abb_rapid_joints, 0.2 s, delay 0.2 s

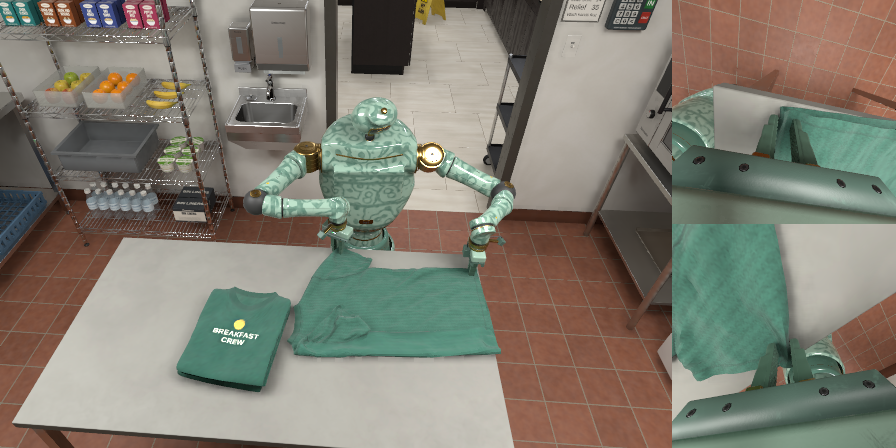R joints 100 38 -95 132 -130 104 91, 371 -119 15, 0 1 -100, -48 -88 -1, 18. L joints 61 66 -45 109 120 -124 -15, 473 376 14, 1 1 -100, 100 -7 0, 18. Torso joints 224. Base. Camera 1674 -106 1297, -75 -1 -66, -1 100 0
T_ROB_R: MoveAbsJ [100.2,37.6,-95.2,132.4,-129.6,104.1,91.1], vmax, fine, tool0;
T_ROB_R: g_MoveTo 18.5;
T_ROB_L: MoveAbsJ [61.2,66.0,-45.3,109.5,119.6,-124.4,-15.0], vmax, fine, tool0;
T_ROB_L: g_MoveTo 18.2;
Set_torso [224.3];
Set_base [0.0,0.0,0.0];

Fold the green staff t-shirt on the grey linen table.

T_ROB_R: MoveAbsJ [100.2,37.4,-95.1,132.2,-129.5,104.2,91.1], vmax, fine, tool0;
T_ROB_L: MoveAbsJ [61.5,65.7,-45.7,108.9,119.9,-124.8,-14.6], vmax, fine, tool0;
T_ROB_L: g_MoveTo 17.9;
Set_base [0.1,-0.1,0.0];
